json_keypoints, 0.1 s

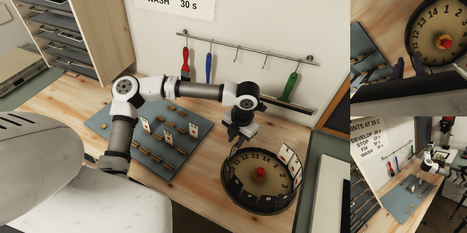R 618 -288 189, 0 0 -100, -49 -87 0, 26. Base. Camera 119 -261 844, 63 25 -74, 31 -95 -5
{"arm": {"points": [617.7, -288.8, 309.0, 629.0, -268.1, 189.1, 606.6, -308.3, 188.9]}, "base": [0.0, 0.0, 0.000]}

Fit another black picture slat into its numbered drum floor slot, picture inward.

{"arm": {"points": [618.0, -281.7, 345.0, 629.8, -261.4, 225.1, 606.3, -301.0, 224.9]}, "base": [-0.2, 0.0, 0.000]}
